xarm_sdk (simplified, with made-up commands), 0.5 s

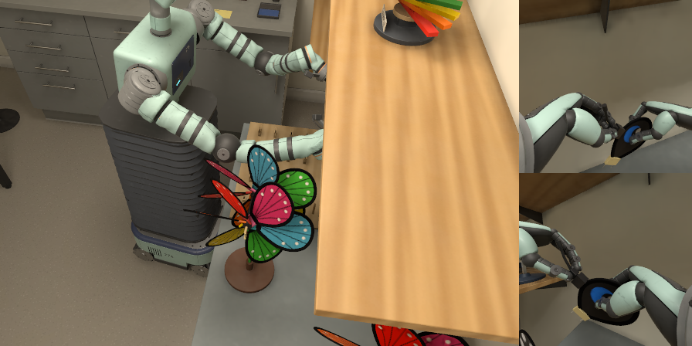R 694 -25 1057, -2 84 -54, 91 24 34, 0, tips 12 34 103, 20 44 106, 5 44 105. L 666 12 1107, 43 -51 -74, -90 -25 -36, 4, tips 13 -30 104, 20 -47 105, 6 -46 105. Base. Camera 655 -1115 1994, -16 64 -75, 96 27 3
right.set_servo_cartesian([694.1, -24.8, 1057.2, 148.0, -50.4, 130.5])
right.set_gripper_position(0)
right.move_thumb(12.3, 34.3, 103.4)
right.move_index(20.3, 43.7, 105.8)
right.move_middle(5.1, 44.3, 104.5)
left.set_servo_cartesian([665.8, 12.3, 1107.4, -154.3, -34.3, -89.9])
left.set_gripper_position(39)
left.move_thumb(12.6, -30.4, 104.0)
left.move_index(19.6, -47.2, 104.7)
left.move_middle(5.7, -46.2, 104.8)
base.move(0.0, 0.0, 0.0)

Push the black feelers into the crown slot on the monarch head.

right.set_servo_cartesian([693.8, -25.0, 1057.6, 147.2, -50.2, 131.5])
right.set_gripper_position(5)
right.move_thumb(14.2, 57.6, 91.8)
right.move_index(15.8, 27.8, 97.9)
right.move_middle(4.3, 34.2, 98.6)
left.set_servo_cartesian([671.9, 4.7, 1095.6, -154.4, -34.3, -89.9])
left.set_gripper_position(0)
left.move_thumb(14.5, -52.3, 94.0)
left.move_index(17.6, -36.7, 100.0)
left.move_middle(4.1, -35.7, 99.0)
base.move(0.1, 0.0, 0.0)
